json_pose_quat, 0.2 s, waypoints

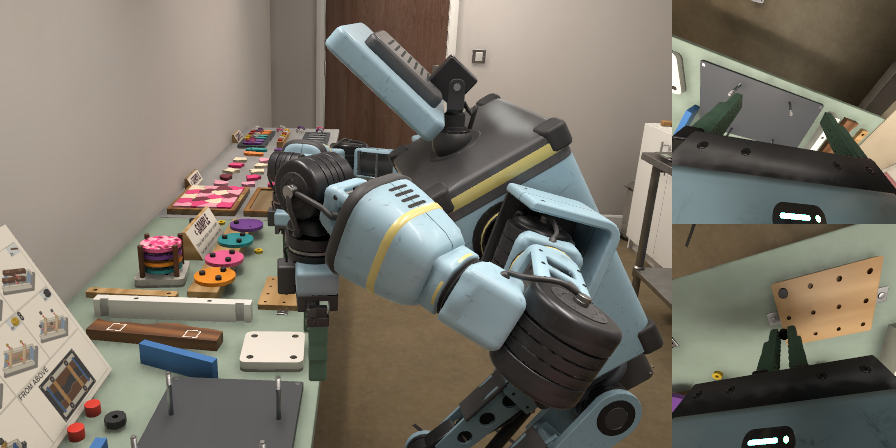R 417 -271 65, 0 0 -100, 14 99 0, 12. L 401 384 202, 0 0 -100, 0 100 0, 110. Base. Camera 448 1102 604, -10 -94 -32, -100 10 2
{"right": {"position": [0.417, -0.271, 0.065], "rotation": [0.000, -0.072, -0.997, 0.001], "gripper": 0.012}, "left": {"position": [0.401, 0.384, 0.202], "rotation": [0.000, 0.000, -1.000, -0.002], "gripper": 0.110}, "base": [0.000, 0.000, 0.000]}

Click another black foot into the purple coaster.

{"right": {"position": [0.430, -0.310, 0.087], "rotation": [0.001, -0.072, -0.997, 0.002], "gripper": 0.000}}
